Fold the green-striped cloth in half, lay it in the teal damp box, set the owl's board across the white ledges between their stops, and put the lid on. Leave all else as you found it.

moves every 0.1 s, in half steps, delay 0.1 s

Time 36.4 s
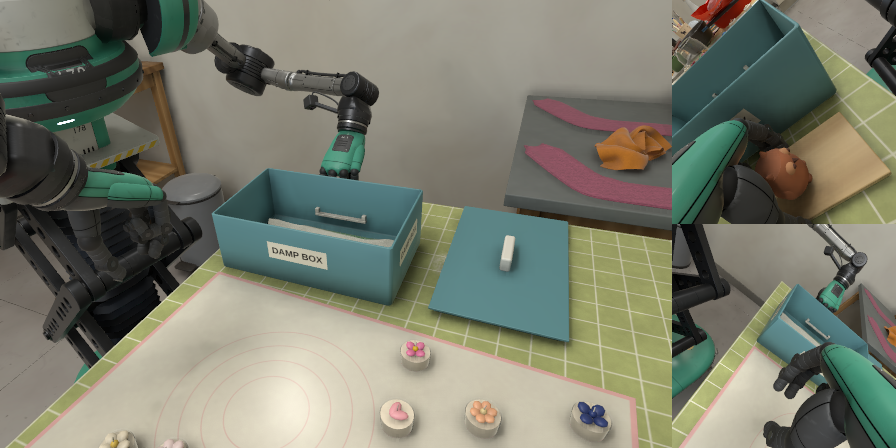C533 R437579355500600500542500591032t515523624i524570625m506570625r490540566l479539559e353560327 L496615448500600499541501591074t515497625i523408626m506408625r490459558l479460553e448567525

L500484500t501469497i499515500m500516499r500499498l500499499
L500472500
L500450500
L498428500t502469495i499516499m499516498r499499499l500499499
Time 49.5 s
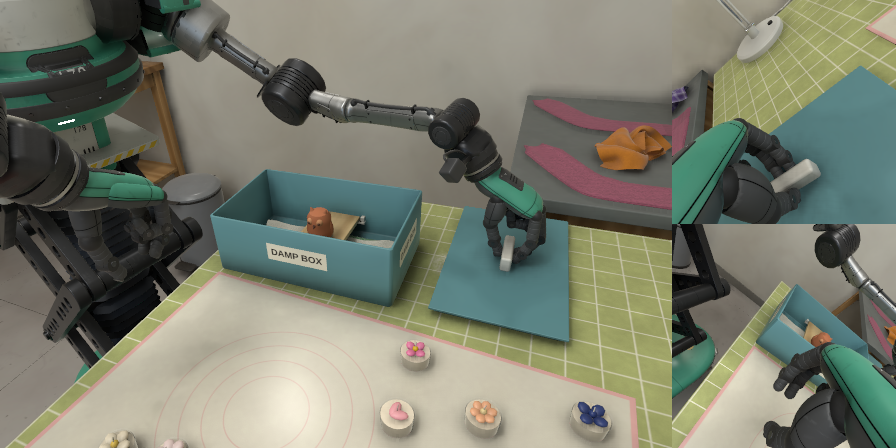C533 R437579355500600500542500591032t515523624i524570625m506570625r490540566l479539559e353560327 L563611393500600500409500541010t515466624i524441625m506440625r490460564l479461558e478564462

Li497514495r500500497
L500498500r500500497l500500498
L500484500r500500497l500500498
L500466502
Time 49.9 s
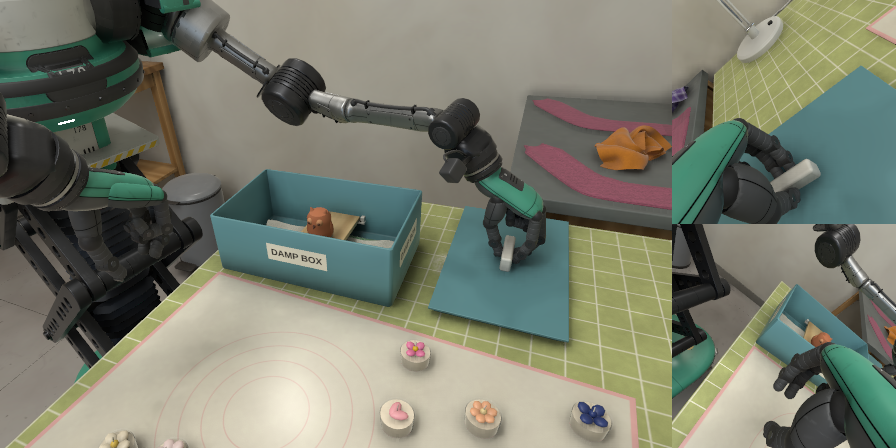C533 R437579355500600500542500591032t515523624i524570625m506570625r490540566l479539559e353560327 L563611393500600500409500541010t515466624i523441625m506441625r491460561l479460555e478564462

L500442500r500499497l500499498
L500426500
L500416500e519476506
L500414500r499499499l500499498
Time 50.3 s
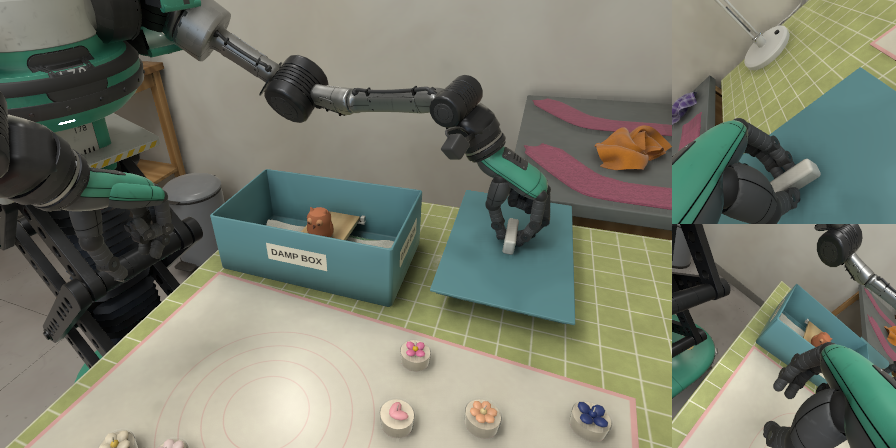C533 R437579355500600500542500591032t515523624i524570625m506570625r490540566l479539559e353560327 L563598393501600500409501541010t515466624i523441625m506441625r491459558l479459553e481560463

L494418501500504502500
L482424504500510502500
L453450509498526500500i498514494r500499499
L423478514498546500500
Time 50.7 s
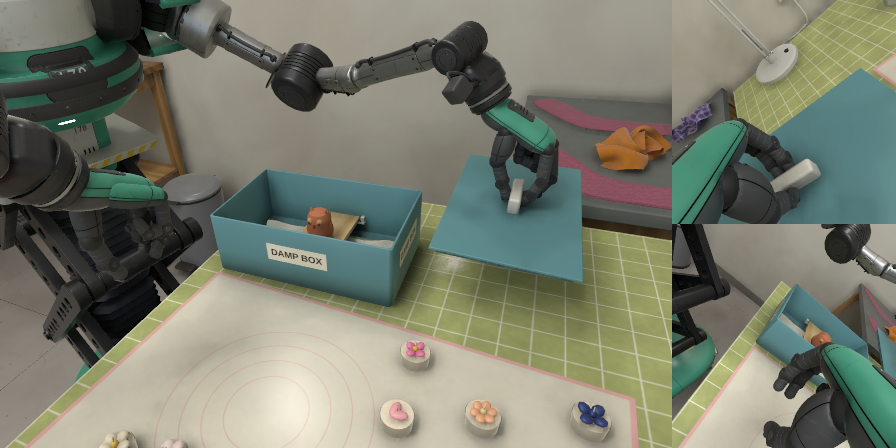C533 R437579355500600500542500591032t515523624i524570625m506570625r490540566l479539559e353560327 L560582393500600499411500546010t515466624i523441625m506441625r490459557l478459551e483559467

L407494518498556500500
L403498518498558502500
L401500518498558502500
L401498518496560502500
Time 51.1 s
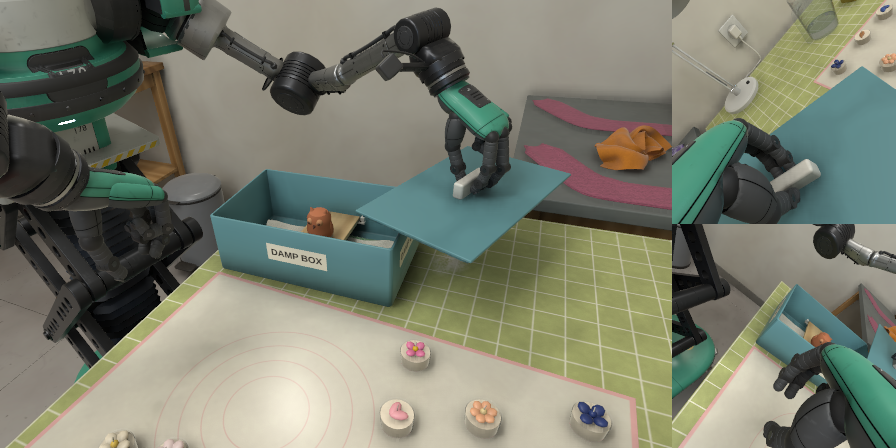C533 R437579355500600500542500591032t515523624i524570625m506570625r490540566l479539559e353560327 L540581397500600498437501578010t515466624i524441625m506441625r490458556l478459551e478565482

L401498518496560502500
L403498518496558502500
L403498518498558502500
L401498517498560502500
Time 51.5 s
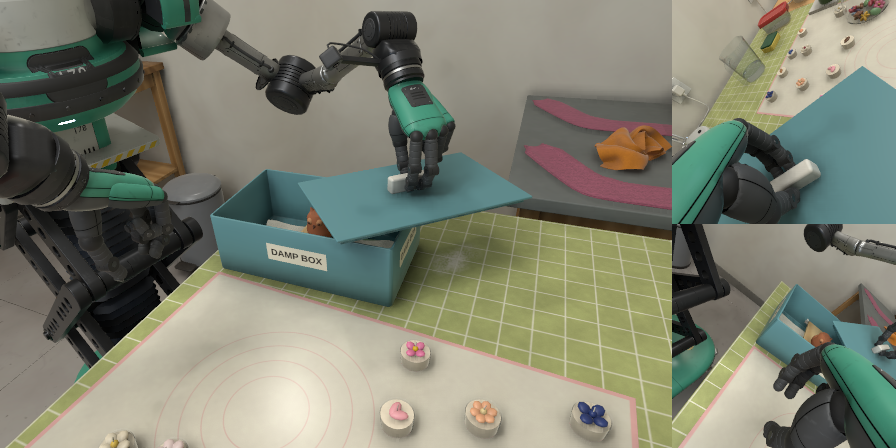C533 R437579355500600500542500591032t515523624i524570625m506570625r490540566l479539559e353560327 L519580401499600496476504597010t515466624i524441625m506441625r490458556l478459551e474568492

L401498517498560504500
L405498518498558504500
L413500517496552502500
L425500514496544502500
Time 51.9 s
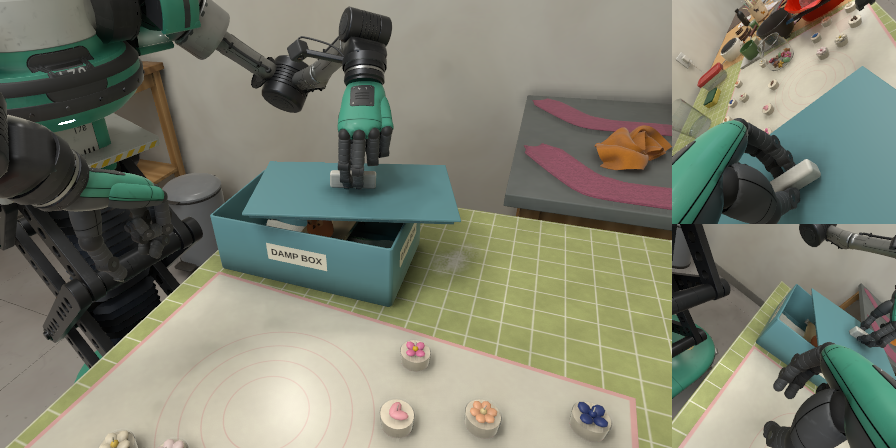C533 R437579355500600500542500591032t515523624i524570625m506570625r490540566l479539559e353560327 L498580404497600496519505598010t515466624i524441625m506441625r490458556l478459551e472569497

L447498510498532502500
L468498505500520502500
L484500502
L496500500500502502500
